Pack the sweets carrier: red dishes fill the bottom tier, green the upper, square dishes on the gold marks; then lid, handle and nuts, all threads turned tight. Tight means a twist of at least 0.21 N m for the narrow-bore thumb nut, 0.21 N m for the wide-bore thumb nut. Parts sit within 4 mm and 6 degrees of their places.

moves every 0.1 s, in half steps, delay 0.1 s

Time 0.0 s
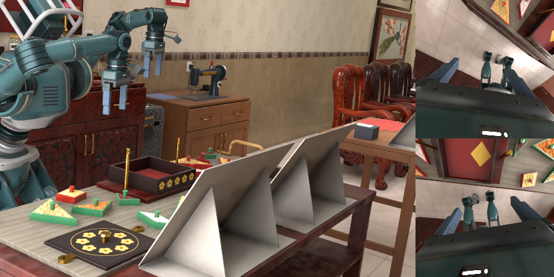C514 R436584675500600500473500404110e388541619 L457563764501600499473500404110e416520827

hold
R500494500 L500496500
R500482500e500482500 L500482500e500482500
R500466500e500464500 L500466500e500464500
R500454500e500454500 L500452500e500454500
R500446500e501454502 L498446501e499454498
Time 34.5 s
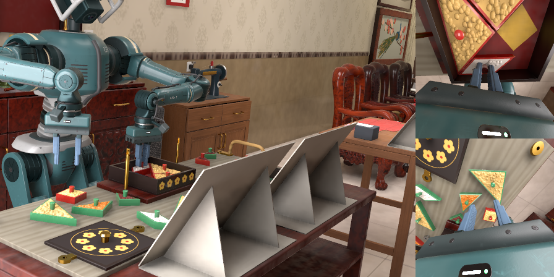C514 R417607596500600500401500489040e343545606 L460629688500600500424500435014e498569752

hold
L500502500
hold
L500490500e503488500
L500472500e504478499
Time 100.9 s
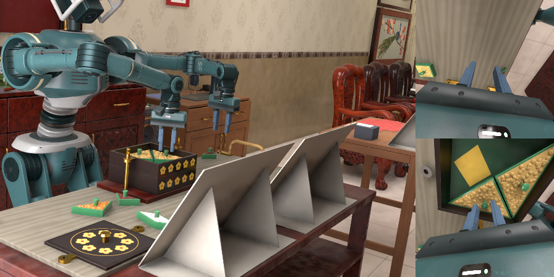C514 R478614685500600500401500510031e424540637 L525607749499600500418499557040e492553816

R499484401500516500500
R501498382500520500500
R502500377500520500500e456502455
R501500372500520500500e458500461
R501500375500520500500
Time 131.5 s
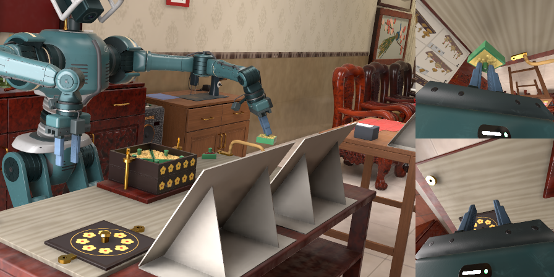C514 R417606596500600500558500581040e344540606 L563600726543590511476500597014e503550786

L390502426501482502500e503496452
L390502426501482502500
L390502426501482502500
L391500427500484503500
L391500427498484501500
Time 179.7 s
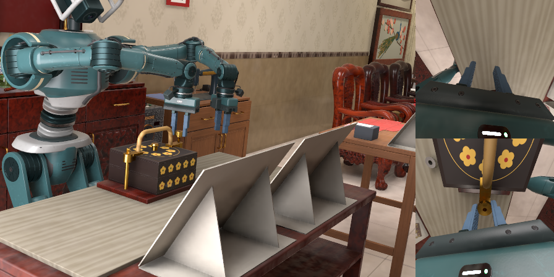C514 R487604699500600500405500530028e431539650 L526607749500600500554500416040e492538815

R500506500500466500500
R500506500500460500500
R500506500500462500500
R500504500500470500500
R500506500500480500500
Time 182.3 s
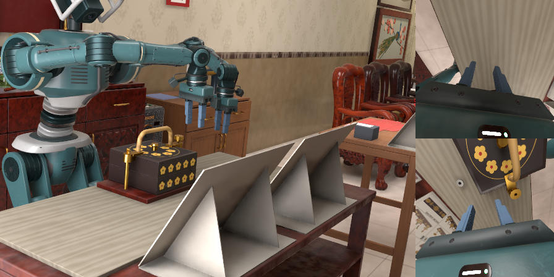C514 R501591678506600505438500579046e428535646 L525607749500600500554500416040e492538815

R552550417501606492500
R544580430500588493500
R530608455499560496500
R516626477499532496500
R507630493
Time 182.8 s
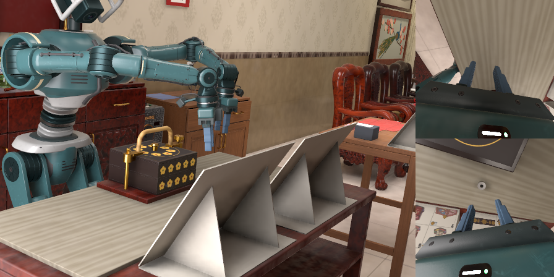C514 R512607658514599498517500598046e431544648 L526607749500600500554500416040e492538815

R502610499
R500576503
R500542503500500500500
R500516500
R500504500
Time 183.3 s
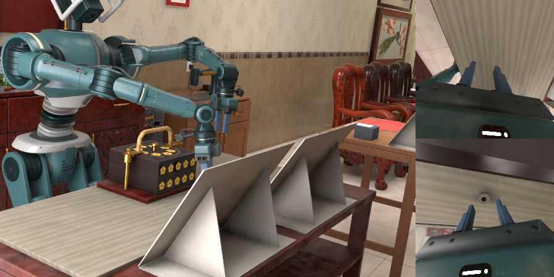C514 R513631657515599497522500597046e432558651 L526607749500600500554500416040e492538815

hold
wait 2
R500508500
R500518500
R501528502
R503534500
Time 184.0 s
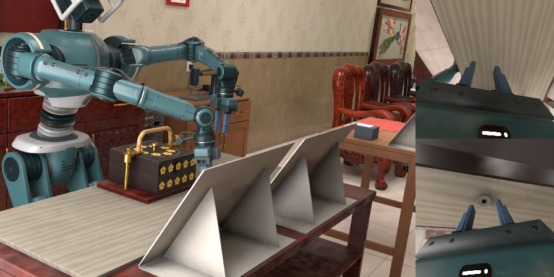C514 R513634657515599497522500597046e432561653 L525607749500600500554500416040e492538815

R501530502
R500524500
R500512500
hold
hold
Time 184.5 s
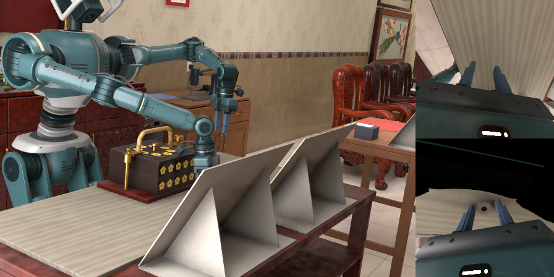C514 R513640658515599497522500597046e433565655 L525607749500600500554500416040e492538815

R500500500500500500460
R500500500500500500460
R500500500500500500460
R500500500500500500463
hold
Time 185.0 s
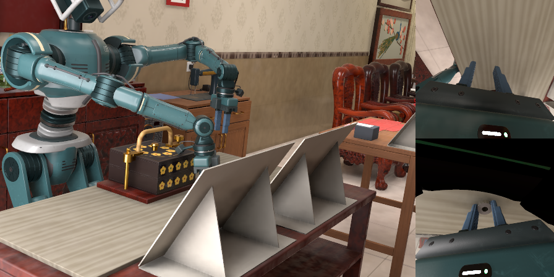C514 R513640658515599497522500597029e433565655 L525607749500600500554500416040e492538815

hold
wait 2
R500482500
R500458500
R502422499
R497394500500498500500
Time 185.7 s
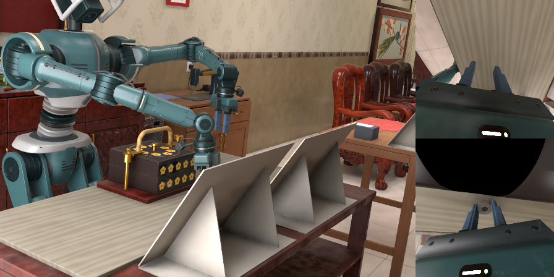C514 R513636658515599497522500598028e433562653 L526607749500600500554500416040e492538815

R492376499500492500500e487418468 Le500498500
R482374498500480500500 L499498498
R457388494500450500500 L495484493
R431408492501422502500 L486470483500498500503
R413440487501402502500 L461466451500492500500
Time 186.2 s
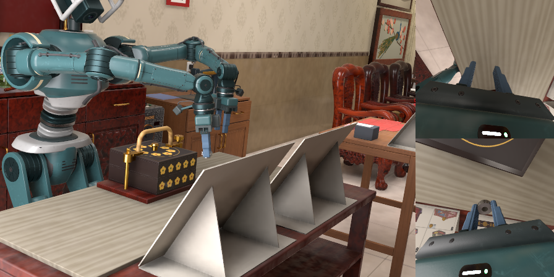C514 R509606657516599499504500600028e427542642 L525605748500600500555500416040e492538814

R405466486500390500500 L438472421502486499500
R402488485500388500500 L427484405502482499500
R402496485500388500500 L419494398500480500500
R400502486500388503500e439508450 L418500396498480501500
R401504484500388503500e441508458 L420500400500480500500
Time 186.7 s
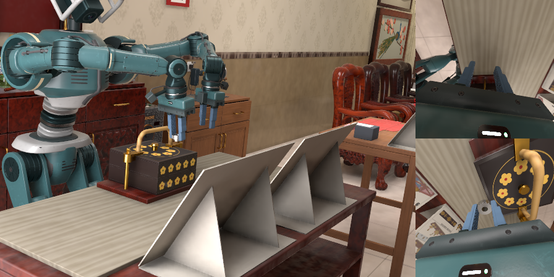C514 R484597654510599512420501560028e408538621 L509599728501600500565500424043e497532800

R401504484501386502500e442508462 L423500403500482500500
R401508484501388502500 L428500407498482501500
R408514484501398502500 L445500428498486501500e500484422
R421522484500412503500 L464500455498492501500e495486447
R449526489498440501500 L485500481e497494478
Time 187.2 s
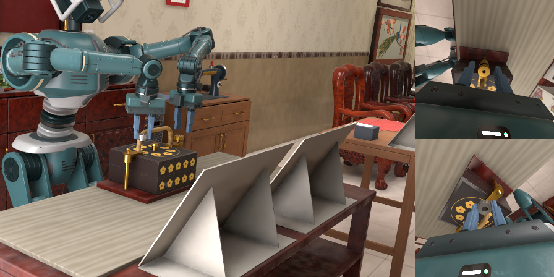C514 R458598650495599515407501464028e393540611 L490599703500600500576500435043e500526775

R473526497500468500500 L497500495500498500500
R489518498501486502500
hold
hold
hold
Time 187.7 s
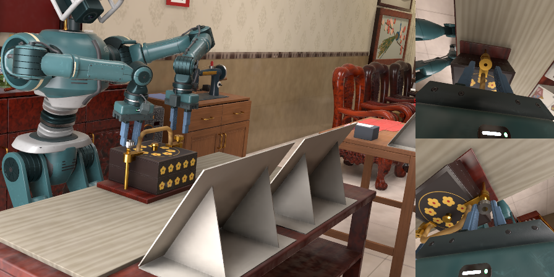C514 R451603648490599512422500438028e389543609 L488599700500600500578500437043e499525771

hold
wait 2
R501502502 L500514500
R501506502500498500500 L502528499
R500508500500492500500 L500536500
R499506498500484500500 L500532500
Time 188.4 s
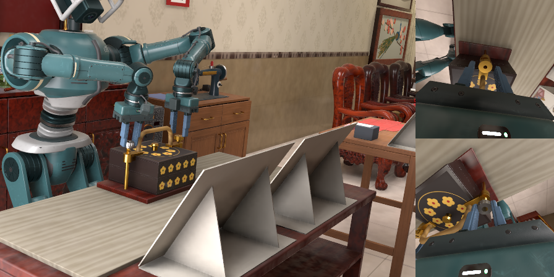C514 R451604648490599512423500437028e389543609 L488603700500600500578500437043e500526771

R500506500500472500500 L500520500
R500506500500462500500 L500506500500502500460
R500506500500460500500 L500500500500502500460
R500508500500464500500 L500500500500500500460
R500506500500474500500
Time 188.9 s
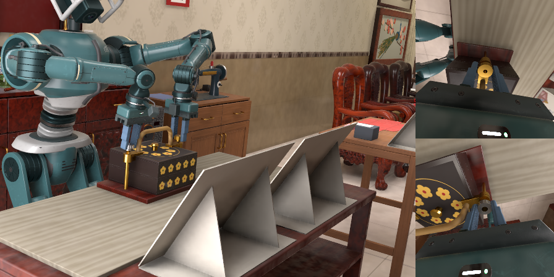C514 R451606648487599509444500417028e391545610 L488607700500600500577500436029e500529770

R500506500499482498500
R500506500
R500506500
hold
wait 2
R502506499502500499510
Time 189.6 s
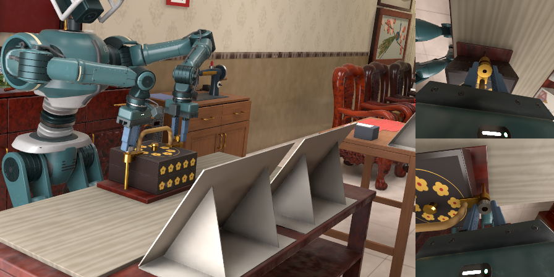C514 R450607648486599507454499411028e392545610 L488607700500600500577500436028e500529770

R503506500502500499508
hold
hold
R497498500499478496500
R499498498496436488500e493494497
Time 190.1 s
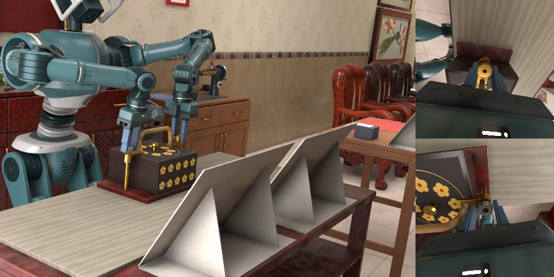C514 R451608648487599507456500410036e392546610 L488607700500600500577500436028e500529770

R500498500496406481500
R500498500500396478500
R500498500500418483489
R500498500499460491500
hold
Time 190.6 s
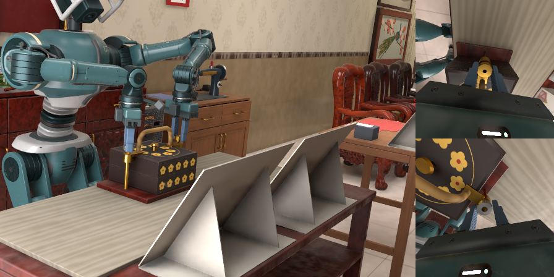C514 R451607648500600500529500404030e388546609 L488607700500600500577500436028e500529770

R500500500
R500500500501526502500e500494500 L498500501500526500500
R500500500500572500500 L500500500498570501500
R500500500500606500500 L500500500498604501500
R500500500500620500500 L500500500498616501500e503514505
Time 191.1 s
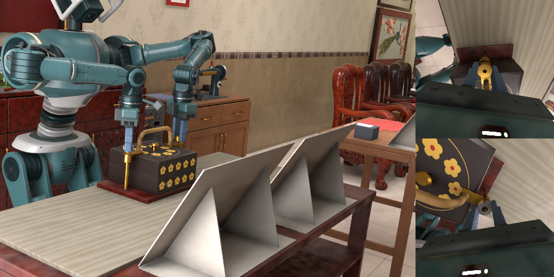C514 R451607648500600500486500401029e388546608 L488607700500600500543500410028e501531771

R500500500500620500500e501492502 L500500500498616501500
R500500500500620500500 L500500500498616501500
R500500500500618500500 L500500500500614503500e503510505
R500500500500618500500 L500500500500614503500
R500500500500618500500 L500500500498616501500
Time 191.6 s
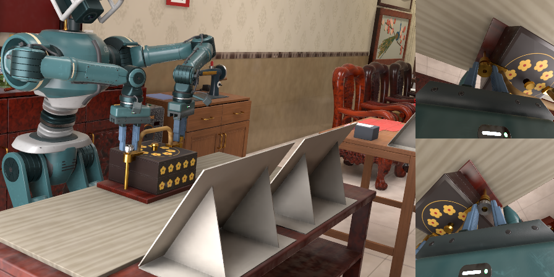C514 R451607648500600500409500458028e388545609 L488607700500600500450500413028e501533771

R500500500500618500500 L500500500498614501500e502510503
R500500500500620500500 L500500500498616501500
R500500500500620500500e501490502 L500500500498616501500
R500500500500618500500 L501500502500616503500
R500500500500618500500 L501500502500616503500e501506502
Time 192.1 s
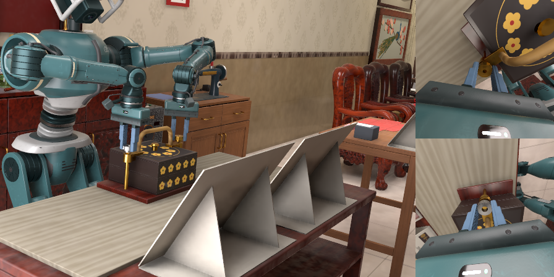C514 R451607648500600500421500562028e388544609 L488607700501600500400501502028e502536772

R500500500500618500500 L501500502498616501500
R500500500500620500500 L501500502500616500500
R500500500500618500500 L501500502500614500500e501508502
R500500500500618500500 L501500502500614500500
R500500500500618500500e501490502 L503500500500614500500e501504502
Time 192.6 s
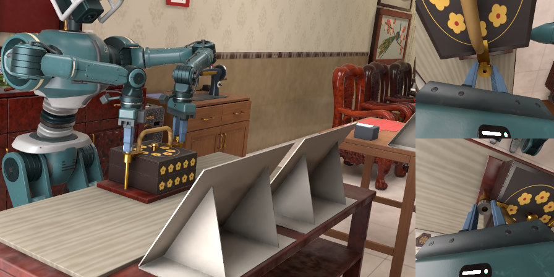C514 R451607648500600500519500598028e388543609 L488607700500600500453500589028e503538772

R500500500500618500500 L503500500500616500500
R500500500500618500500 L503500500500614500500
R500500500500618500500 L503500500500614500500e500502500
R500500500500620500500 L502500499498616501500
R500500500500620500500 L502500499498616501500
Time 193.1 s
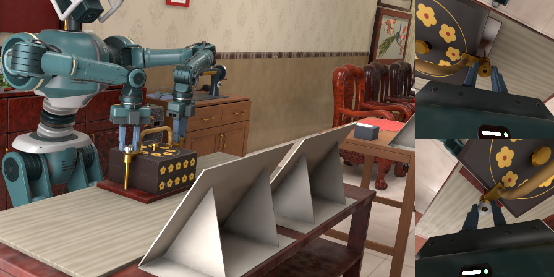C514 R451607648500600500596500528028e388541609 L488607700501600500555500584028e503540772

R500500500500620500500e502488503 L502500499500616500500
R500500500500618500500 L502500499500616500500e500500500
R500500500500592500500 L502498499498592501500
R500500500500544500500 L502498499500544500500
R500500500500512500500
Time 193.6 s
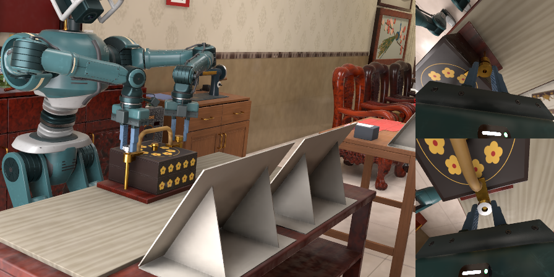C514 R451607648500600500578500437028e388539609 L488607700501600500600499504028e503542773

hold
hold
R500500500500500500510 L502498499500500500510
R500500500500500500508 L502498499500500500508
hold
hold
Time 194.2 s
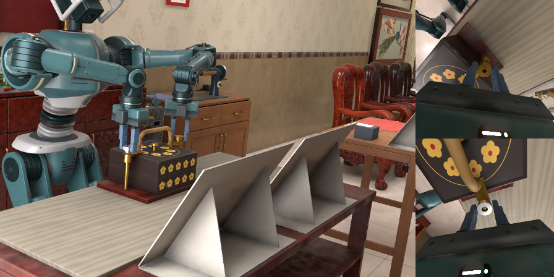C514 R451607648500600500577500436036e388539609 L489607700501600500600499503036e503541773

R500500500500474500500 L498500501501474502500
R500500500500430500500 L498500501500428500500
R500500500500398500500 L500502500500398500500e499494498
R500500500500388500500 L500502500500388500500
R500500500500388500500 L500500500500386500500
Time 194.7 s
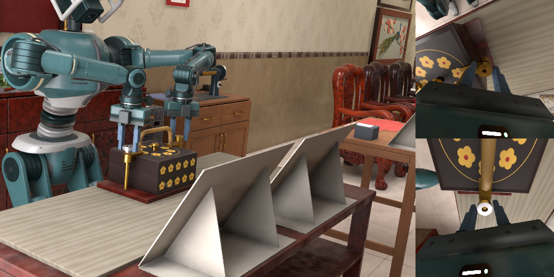C514 R451607648500600500597500476036e388540609 L489607700500600500588500547036e503541773

R500500500500386500500e500502500 L500500500500386500500e499492498
R500500500500384500500 L500500500500386500500
R500500500500386500500 L499498498502388499500
R500500500500388500500 L500500500503386500500e499490498
R500500500500386500500 L500500500500386500500
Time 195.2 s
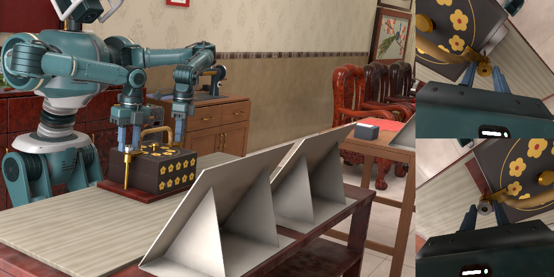C514 R451607648500600500569500572036e388542609 L488607700500600500504500600036e503540772

R500500500500386500500e500500500 L500500500500386500500
R500500500502388499500 L500500500500386500500
R500498500502388499500 L500500500500388500500e498490497
R500500500500384500500 L500500500503386500500
R502500499499386498500 L500500500503386500500
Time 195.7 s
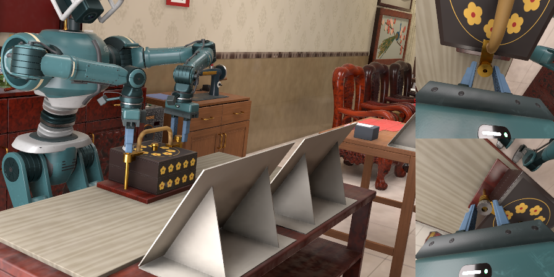C514 R451607648500600500471500596036e388543609 L489607700500600500414500552036e503537772

R502500499500386500500e500500500 L500500500500384500500e497490500
R500500500500386500500 L500500500500386500500
R498500501500384500500 L498500501500386500500
R500500500500386500500 L500500500502386499500e498488497
R500500500500388500500 L500500500502388499500
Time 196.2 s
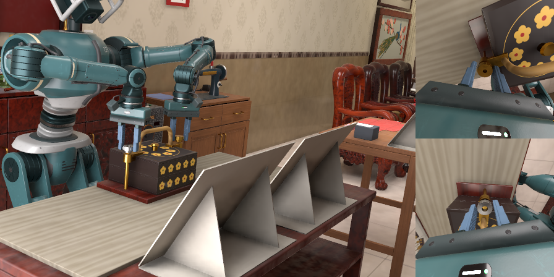C514 R451607648500600500402500521036e388544609 L488607700500600500413500451036e502535772

R500500500500386500500 L500500500500386500500
R500500500500384500500e500500500 L500500500500384500500e497488500
R500500500500386500500 L500500500500386500500
R500500500500386500500 L500500500502386499500
R500500500500386500500 L500500500500386500500e495486496
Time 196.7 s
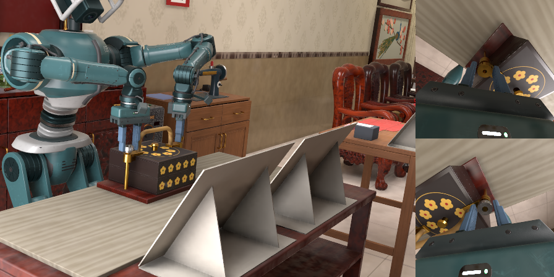C514 R451607648500600500433500426036e388545609 L489607700500600500500500400036e501532771

R500500500500384500500e500498500 L500500500500384500500
R500500500500410500489 L500500500500410500489
R500500500500458500500 L500500500500456500500
R500502500500490500500
R500500500
